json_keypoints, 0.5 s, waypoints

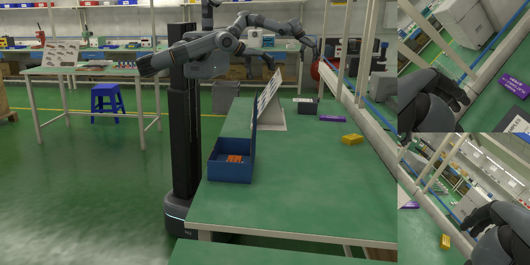R 445 -267 1130, 29 23 -93, 71 59 37, 78, tips 17 -1 123, 28 93 125, 6 94 124, -17 94 121. L 522 385 1095, 1 0 -100, -100 2 -1, 49, tips 16 -15 125, 26 -79 127, 6 -80 126, -15 -79 123. Base. Camera 918 -1720 1413, -45 82 -35, 88 47 -2
{"right": {"points": [410.4, -295.2, 1241.6, 410.2, -296.5, 1112.0, 480.1, -238.2, 1148.3], "thumb": [16.9, -0.7, 123.5], "index": [27.8, 93.5, 125.0], "middle": [5.6, 94.2, 124.1], "ring": [-16.8, 93.8, 121.0]}, "left": {"points": [520.8, 385.4, 1215.1, 487.3, 386.3, 1094.9, 555.9, 384.7, 1095.4], "thumb": [15.6, -14.5, 125.2], "index": [26.4, -79.5, 127.2], "middle": [5.6, -79.8, 126.5], "ring": [-15.4, -78.6, 123.5]}, "base": [0.0, 0.0, 0.000]}

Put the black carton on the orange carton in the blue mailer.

{"right": {"points": [410.8, -296.0, 1241.2, 410.5, -297.2, 1111.6, 480.5, -238.9, 1148.0], "thumb": [17.1, -0.6, 123.5], "index": [27.9, 93.6, 124.9], "ring": [-16.7, 93.8, 121.1]}, "left": {"points": [521.1, 522.1, 1077.8, 474.0, 524.4, 957.2, 571.3, 519.1, 958.4], "thumb": [16.5, 0.4, 123.3], "index": [27.8, -93.6, 124.9], "middle": [5.6, -93.8, 124.8], "ring": [-16.8, -93.6, 120.8]}, "base": [0.0, 0.0, -0.001]}
